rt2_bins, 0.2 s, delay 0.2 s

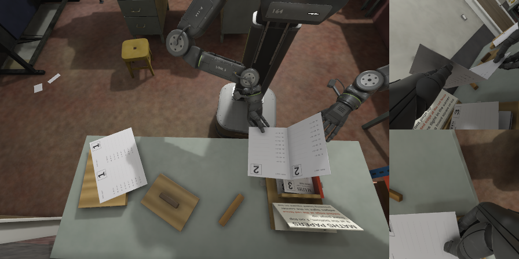R 479 -43 844, 84 55 -3, 2 -9 -100, 0, tips 13 36 104, 17 46 106, 4 44 105, -10 40 102, -23 41 91. L 462 126 876, 36 -27 -89, -71 54 -45, 25, tips 47 -87 63, 22 -121 81, 4 -128 86, -15 -122 82, -33 -103 71. Base. Camera 795 -216 1484, -40 -11 -91, -18 98 -4

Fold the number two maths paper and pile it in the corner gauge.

0 133 156 125 127 129 131 255 127 127 129 128 128 128 128 128 128 128 128 128 128 128 128 139 132 121 135 137 124 174 128 128 128 128 128 128 128 128 128 128 128 128 128 128 128 128 128 128
